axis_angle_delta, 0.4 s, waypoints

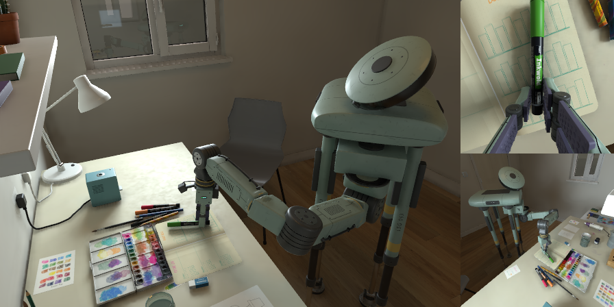R 405 -501 779, 5 -12 -99, -92 -40 0, 15. Camera 1213 -60 1495, -83 -34 -45, -36 93 -3

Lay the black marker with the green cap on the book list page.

position: 0.0 0.0 -0.5; rotation: 0.63 -0.77 0.14 0.1; gripper: 1.1
